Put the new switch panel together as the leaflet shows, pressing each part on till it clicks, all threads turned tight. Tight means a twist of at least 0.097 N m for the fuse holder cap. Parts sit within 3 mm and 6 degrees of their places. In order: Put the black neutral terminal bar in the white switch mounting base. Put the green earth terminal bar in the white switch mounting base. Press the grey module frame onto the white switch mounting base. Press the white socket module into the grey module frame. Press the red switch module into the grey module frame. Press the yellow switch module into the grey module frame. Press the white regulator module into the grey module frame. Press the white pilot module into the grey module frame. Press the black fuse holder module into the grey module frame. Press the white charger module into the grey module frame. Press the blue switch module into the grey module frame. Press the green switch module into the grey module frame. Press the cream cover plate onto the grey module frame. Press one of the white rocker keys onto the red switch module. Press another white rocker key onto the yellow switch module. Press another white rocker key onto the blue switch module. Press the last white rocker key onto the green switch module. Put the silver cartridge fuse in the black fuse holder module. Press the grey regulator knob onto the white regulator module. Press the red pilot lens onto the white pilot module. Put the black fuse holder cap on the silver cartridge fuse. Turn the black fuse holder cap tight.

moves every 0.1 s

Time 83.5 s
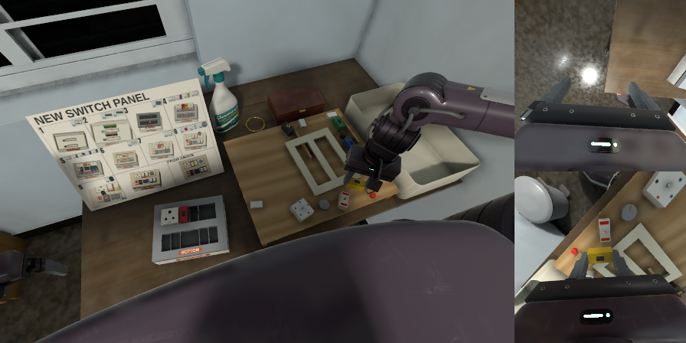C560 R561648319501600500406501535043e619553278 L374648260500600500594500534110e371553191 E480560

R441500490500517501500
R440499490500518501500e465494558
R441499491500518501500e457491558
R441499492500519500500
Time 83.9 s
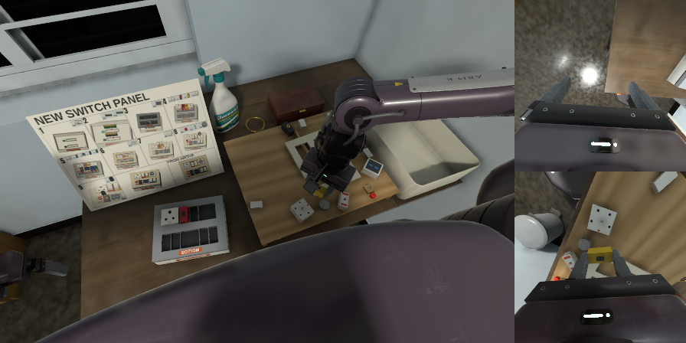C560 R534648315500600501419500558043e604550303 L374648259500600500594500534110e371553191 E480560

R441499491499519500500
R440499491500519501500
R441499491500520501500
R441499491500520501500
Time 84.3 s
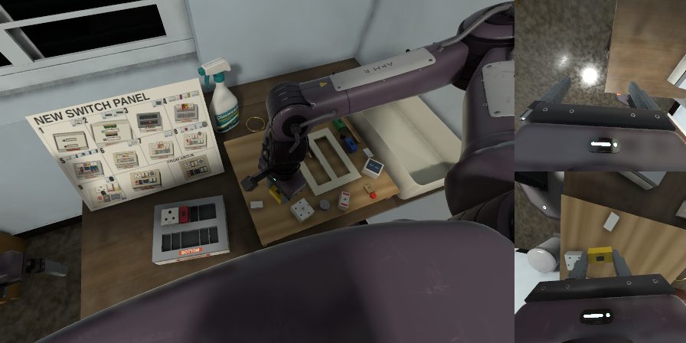C560 R508648312500600500440500580043e578552321 L374648259500600500594500534110e371553190 E480560

R441500491500519501500e435502519
R441500490500518500500e431492514
R441499492500517500500e433491507
R442499492500516501500e439500500
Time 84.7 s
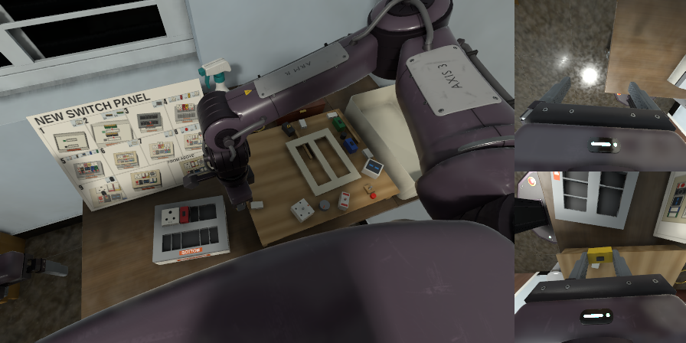C560 R481648308501600500464500593043e549551328 L375648259500600500594500534110e372553190 E480560

R442499491501514501500e442504494
R444500491500513501500e442499489 Le499498504
R450505492500510501500e448500487
R460511494501507501500e460508486
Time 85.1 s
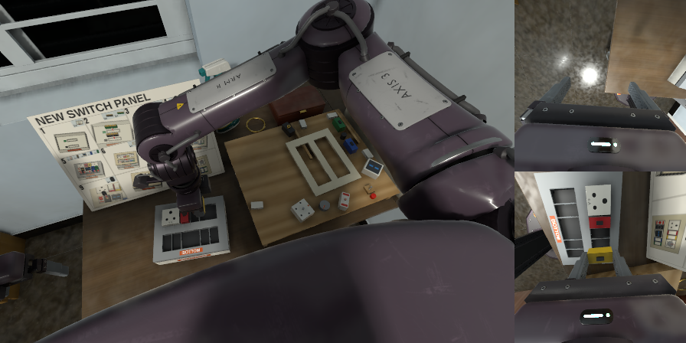C560 R457650305500600500481500598043e524551323 L375648259500600500594500534110e372552191 E480560

R477516496500504501500e475512490
R493517499500502500500
R500511500
hold
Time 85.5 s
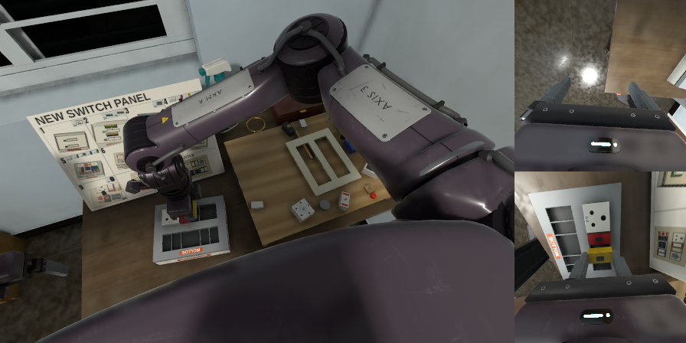C560 R453656304501600500484500599043e517555320 L375648259500600500594500534110e372553190 E480560

hold
hold
hold
hold
R503499500
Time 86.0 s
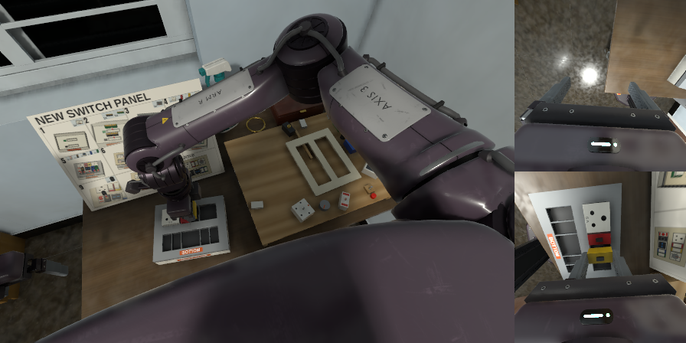C560 R453656304500600500484500599043e517556320 L375648259500600500594500534110e372553191 E480560

hold
hold
hold
R501501500
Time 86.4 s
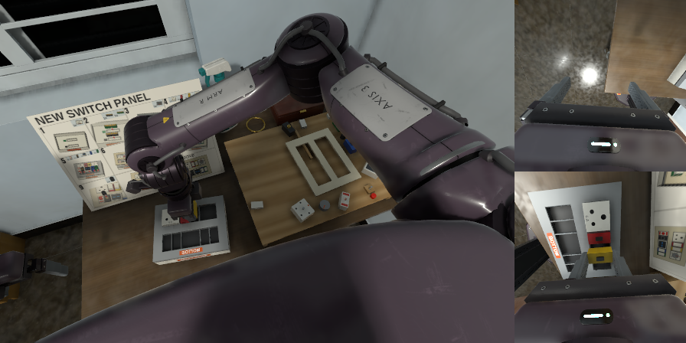C560 R453656304500600500484500599043e518555321 L375648259500600500594500534110e372553191 E480560

R500503500
R500505499
R501506499
R502507499
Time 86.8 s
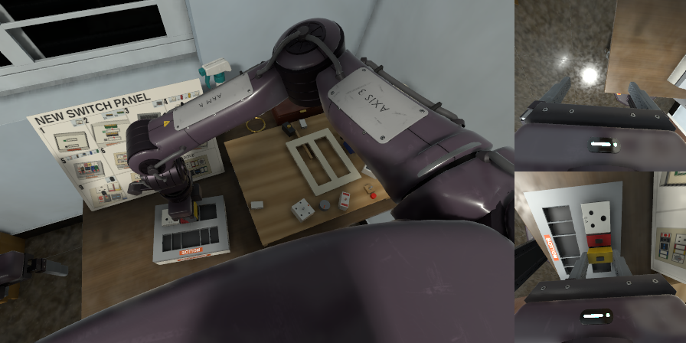C560 R453659304500600500484500599043e517557320 L375648259500600500594500534110e372553191 E480560

R502507500
R501506500
R501504500
hold
